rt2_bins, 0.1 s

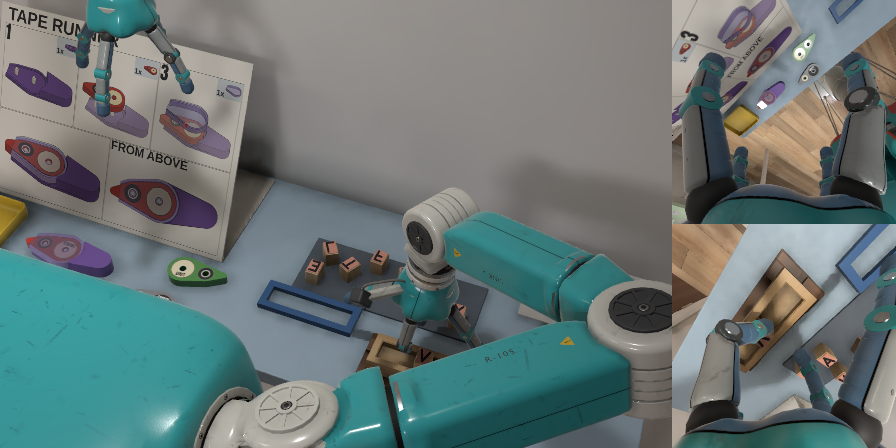R 389 -294 868, 0 9 -100, 99 -10 -1, 33, tips 0 -23 123, 94 0 110, 0 23 123, -95 0 109. L 450 105 1140, 0 0 -100, 0 -100 0, 126, tips 0 73 123, 73 0 123, 0 -73 123, -73 0 123. Camera -290 -435 1809, 64 24 -73, 35 -94 0

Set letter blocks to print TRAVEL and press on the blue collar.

0 139 141 128 126 129 119 187 128 128 128 128 128 128 128 128 128 128 128 128 128 128 128 128 128 128 0 128 128 128 128 128 128 128 128 128 128 128 128
